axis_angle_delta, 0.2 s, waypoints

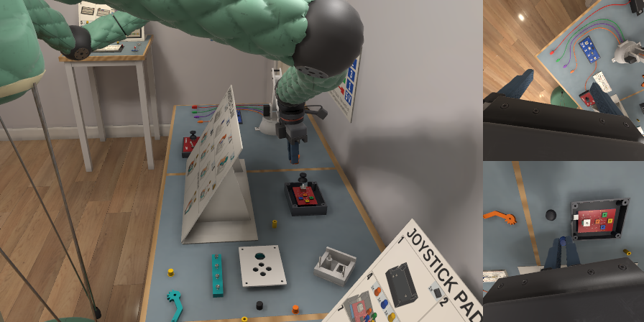R 710 -390 902, 9 -5 -100, -51 -86 0, 11. L 905 236 1119, 2 0 -100, 0 -100 -1, 110. Base. Camera -167 -1056 1503, 62 62 -49, 71 -70 0

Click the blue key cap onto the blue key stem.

right position: -3.2 -4.2 -0.3; rotation: -0.01 0.04 -1.00 4.9; gripper: 0.0
left position: 0.0 0.0 0.0; rotation: 0.82 0.57 -0.03 0.1
